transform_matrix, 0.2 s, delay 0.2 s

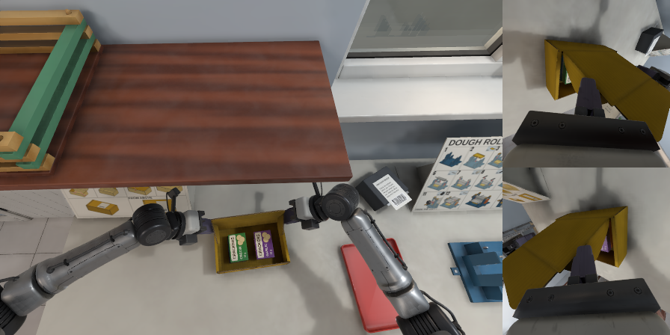R 406 -106 171, -1 64 -77, 3 -77 -64, 0. L 378 124 171, 15 -62 -77, 16 -75 64, 0. Base. Head 0 63. Camera 224 0 846, 46 0 -89, 0 -100 0
right matrix: 1.000 0.030 -0.008 0.406 0.028 -0.771 0.636 -0.106 0.013 -0.636 -0.772 0.171; gripper: 0.000
left matrix: 0.976 0.159 0.147 0.378 0.216 -0.753 -0.621 0.124 0.012 0.638 -0.770 0.171; gripper: 0.000
base: 0.000 0.000 0.000
head: 0.001 1.099

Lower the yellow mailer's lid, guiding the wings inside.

right matrix: 0.999 0.029 -0.023 0.363 0.037 -0.767 0.641 -0.105 0.001 -0.641 -0.768 0.142
left matrix: 0.978 0.160 0.136 0.337 0.210 -0.750 -0.628 0.112 0.001 0.642 -0.767 0.143
